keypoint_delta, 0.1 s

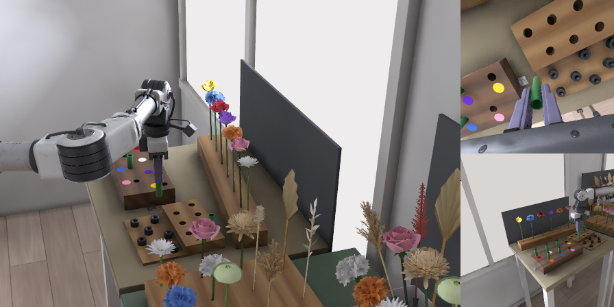R -175 804 1469, 0 100 0, 15 0 -99, 15. Camera 927, 0 45 89, 100 -1 0

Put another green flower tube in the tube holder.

R471497544500500494499500505
